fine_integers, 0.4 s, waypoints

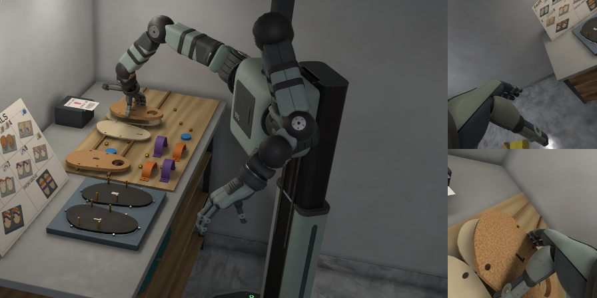R 307 -663 56, -1 2 -100, -55 -84 -1, 81, tips 13 -21 98, 18 99 97, 3 98 101, -10 97 98. L 328 415 297, -1 -1 -100, -100 -1 1, 81, tips 13 10 103, 18 -89 104, 3 -90 105, -11 -90 102. Base. Camera 727 1388 1051, -32 -82 -48, -94 32 9
30738,-66344,5612,-29938,8928,274,8060,1277,-2113,9770,1774,9947,9744,316,9779,10072,-1033,9659,9828,32792,41501,29666,22236,-22021,15,8060,1265,1033,10331,1773,-8901,10426,337,-8950,10525,-1053,-9013,10209,0,0,0

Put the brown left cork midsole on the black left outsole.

30707,-66273,5696,-29940,8931,268,8060,1077,-1213,10070,1749,9096,10075,342,8917,10265,-1010,9121,10009,32767,41602,29634,22232,-22018,26,8060,1261,1029,10332,1773,-8900,10427,337,-8949,10526,-1055,-9013,10209,5698,10267,-31
